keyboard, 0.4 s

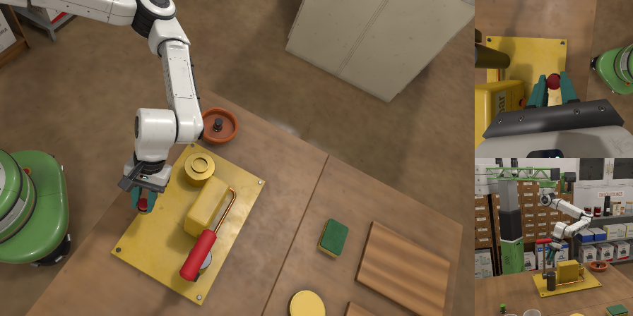R -87 782 274, -10 90 -41, -97 0 23, 26. Camera 897, 16 87 47, 98 -18 0

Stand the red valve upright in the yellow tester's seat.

> d61 r20 w63 q10 x26
